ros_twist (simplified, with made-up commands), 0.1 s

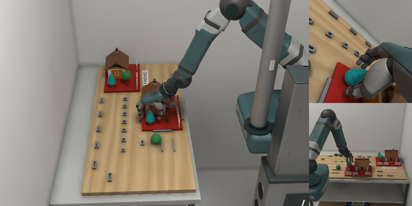R 256 514 74, 10 3 -99, 27 96 6, 56, tips 15 11 125, 24 82 126, 7 82 126. Base. Camera -1079 539 1118, 81 -3 -59, -4 -100 -1

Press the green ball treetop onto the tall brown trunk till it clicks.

twist: {linear: {x: 0.000, y: 0.001, z: 0.014}, angular: {x: 0.00, y: 0.00, z: 0.00}}
gripper: {position: 0.056}
thumb: {thumb_x: 0.000, thumb_y: 0.000, thumb_z: 0.000}
index: {index_x: 0.000, index_y: 0.000, index_z: 0.000}
middle: {middle_x: 0.000, middle_y: 0.000, middle_z: 0.000}
cmd_vel: {linear: {x: 0.000, y: 0.000}, angular: {z: 0.00}}
